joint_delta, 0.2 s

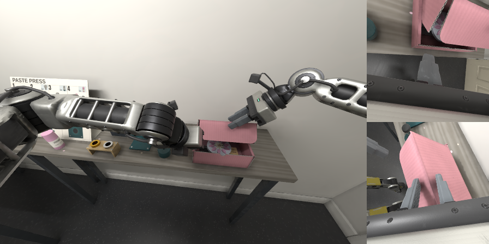R joints 89 55 -86 99 -64 60 -42, 481 -132 198, 12 65 -75, 98 -18 0, 31. L joints 86 32 -89 129 -124 74 95, 391 3 156, 45 -34 -82, -17 -94 30, 0. Torso joints 438. Base. Head 6 39. Camera 125 9 473, 77 8 -63, 10 -100 0

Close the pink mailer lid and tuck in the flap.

R490509495512494488503497 L483460524460524452489500 T501 B500500500
